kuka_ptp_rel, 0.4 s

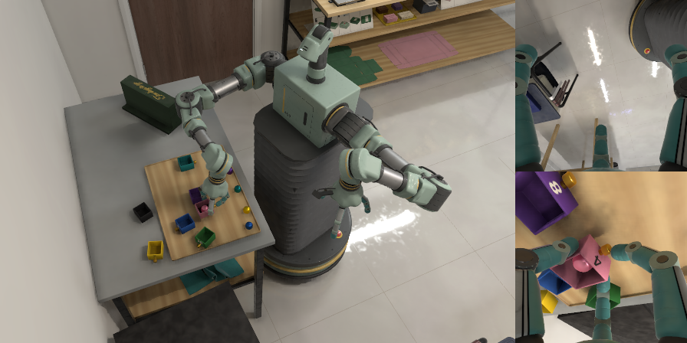R joints 87 10 -94 94 -137 107 128, 507 12 55, 17 -5 -98, -22 97 -9, 44, tips 0 -37 147, 18 11 144, -26 18 146. L joints 149 79 -111 117 -133 160 -118, 300 428 309, 0 0 -100, 0 -100 0, 142, tips 0 82 147, 71 -41 147, -71 -41 147. Torso joints 284. Base. Camera 974 855 1467, -39 -48 -79, -78 62 1

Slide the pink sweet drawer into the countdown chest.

R: PTP_REL {A1 5.72, A2 13.12, A3 2.02, A4 17.15, A5 3.60, A6 3.37, A7 -2.50}
R: GRIP(28.8)
R: SET_middle({middle_x -0.9, middle_y -0.6, middle_z -0.1})
L: PTP_REL {A1 -0.08, A2 -0.05, A3 0.06, A4 -0.01, A5 0.06, A6 -0.05, A7 0.08}
